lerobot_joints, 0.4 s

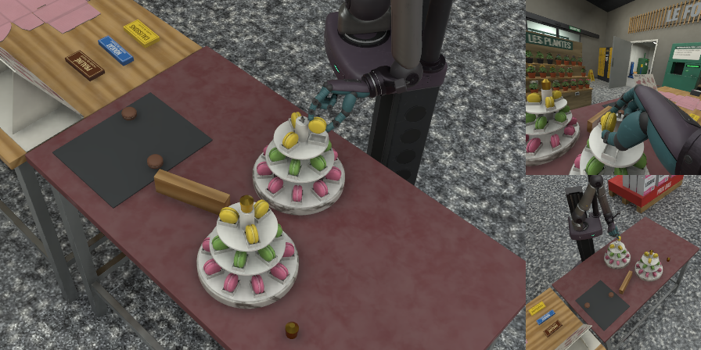R joints -86 31 9 138 91 -82 22, 260 295 233, 64 38 -67, 77 -38 52, 22, tips 15 21 124, 15 70 125, 7 45 63, -10 43 56, -22 42 51. Torso joints 753. Base. Camera 665 1454 1439, -15 -64 -75, -98 22 1
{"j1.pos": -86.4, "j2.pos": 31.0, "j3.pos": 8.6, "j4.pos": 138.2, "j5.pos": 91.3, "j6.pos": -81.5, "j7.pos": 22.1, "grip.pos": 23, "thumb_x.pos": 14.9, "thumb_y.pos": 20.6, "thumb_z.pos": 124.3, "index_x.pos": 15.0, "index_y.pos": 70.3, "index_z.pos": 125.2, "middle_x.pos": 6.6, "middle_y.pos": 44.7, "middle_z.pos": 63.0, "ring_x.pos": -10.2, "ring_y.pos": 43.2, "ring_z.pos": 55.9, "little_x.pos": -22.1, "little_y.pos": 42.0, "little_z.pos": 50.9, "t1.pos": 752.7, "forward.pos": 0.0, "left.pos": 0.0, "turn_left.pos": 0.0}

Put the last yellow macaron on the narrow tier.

{"j1.pos": -89.3, "j2.pos": 36.4, "j3.pos": 8.5, "j4.pos": 138.7, "j5.pos": 92.7, "j6.pos": -82.6, "j7.pos": 29.1, "grip.pos": 7, "thumb_x.pos": 15.9, "thumb_y.pos": 33.5, "thumb_z.pos": 122.1, "index_x.pos": 16.4, "index_y.pos": 58.6, "index_z.pos": 122.4, "middle_x.pos": 6.6, "middle_y.pos": 44.5, "middle_z.pos": 62.7, "ring_x.pos": -10.7, "ring_y.pos": 43.6, "ring_z.pos": 55.3, "little_x.pos": -21.7, "little_y.pos": 41.9, "little_z.pos": 50.9, "t1.pos": 752.6, "forward.pos": 0.1, "left.pos": -0.1, "turn_left.pos": 0.0}
